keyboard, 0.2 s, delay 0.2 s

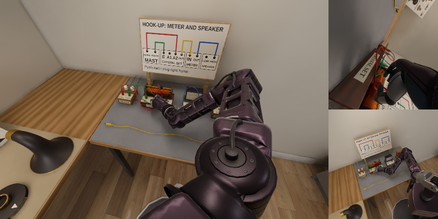R -24 489 504, 10 25 96, -99 -8 13, 14, tips 14 21 91, 14 58 92, 5 36 62, -8 33 55, -18 33 49. Base. Head -46 49. Camera 559, 0 75 66, 100 0 0

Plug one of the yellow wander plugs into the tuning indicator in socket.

> d13 r30 s14 k5 q6 l1
